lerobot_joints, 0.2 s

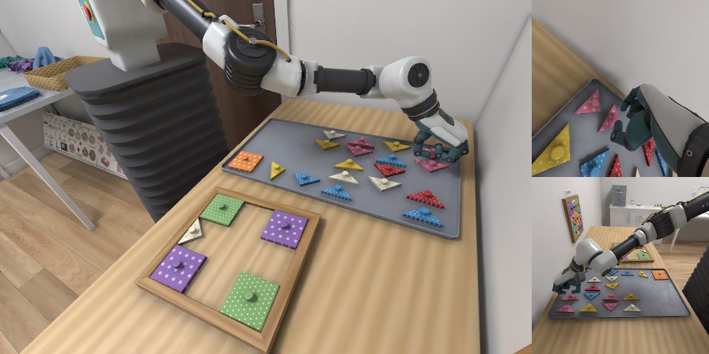R joints 9 57 55 30 -49 49, 350 -766 32, 0 0 -100, 43 -90 0, 10, tips 18 29 107, 17 65 108, 6 43 74, -10 40 66, -22 39 60. Torso joints 335. Base. Camera -234 -904 440, 43 62 -65, 76 -64 -11
{"j1.pos": 8.7, "j2.pos": 56.5, "j3.pos": 55.0, "j4.pos": 30.4, "j5.pos": -48.7, "j6.pos": 48.7, "grip.pos": 11, "thumb_x.pos": 17.6, "thumb_y.pos": 28.8, "thumb_z.pos": 106.6, "index_x.pos": 17.5, "index_y.pos": 65.0, "index_z.pos": 107.8, "middle_x.pos": 6.4, "middle_y.pos": 43.0, "middle_z.pos": 73.7, "ring_x.pos": -10.2, "ring_y.pos": 40.1, "ring_z.pos": 65.7, "little_x.pos": -21.6, "little_y.pos": 39.3, "little_z.pos": 59.6, "t1.pos": 334.6, "forward.pos": 0.0, "left.pos": 0.0, "turn_left.pos": 0.0}

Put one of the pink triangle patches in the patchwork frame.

{"j1.pos": 10.9, "j2.pos": 54.7, "j3.pos": 52.0, "j4.pos": 28.8, "j5.pos": -47.4, "j6.pos": 47.2, "grip.pos": 11, "thumb_x.pos": 17.7, "thumb_y.pos": 28.9, "thumb_z.pos": 106.6, "index_x.pos": 17.2, "index_y.pos": 64.6, "index_z.pos": 107.9, "middle_x.pos": 6.4, "middle_y.pos": 43.1, "middle_z.pos": 73.9, "ring_x.pos": -10.2, "ring_y.pos": 40.0, "ring_z.pos": 65.7, "little_x.pos": -20.8, "little_y.pos": 39.4, "little_z.pos": 58.9, "t1.pos": 334.6, "forward.pos": 0.0, "left.pos": 0.0, "turn_left.pos": 0.0}
